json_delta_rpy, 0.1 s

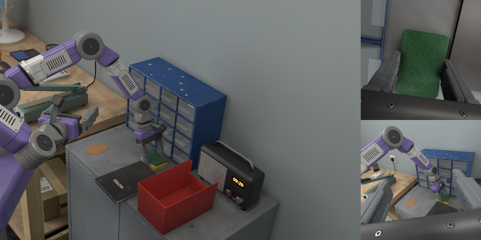R 336 -67 1359, 19 98 -7, 98 -19 8, 94. L 536 337 931, 31 -19 -93, -73 -68 -10, 62. Camera 596 -1124 2013, 2 85 -53, 99 4 10

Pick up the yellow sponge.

{}
